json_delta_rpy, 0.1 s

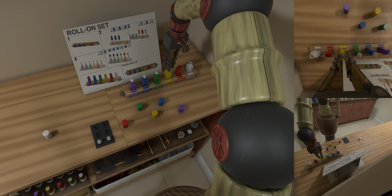R 693 251 116, -1 0 -100, -69 72 1, 13. Base. Camera 11 172 796, 55 14 -82, 33 -94 6

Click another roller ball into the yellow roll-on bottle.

{"arm": {"position": {"x": 0.9, "y": -0.4, "z": -2.5}, "grip": 0.05}}
